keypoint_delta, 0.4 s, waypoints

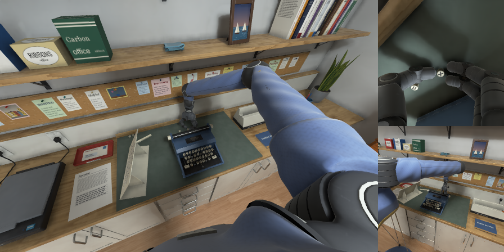R -9 819 778, -3 100 -9, 94 0 -34, 19, tips 0 -21 159, 15 20 160, -15 20 161. Base. Head -20 45. Camera 846, 0 71 70, 100 0 0

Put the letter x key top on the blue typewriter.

R492500485522501534485501502t500500500i500500500m500500500 B500500500 E500500
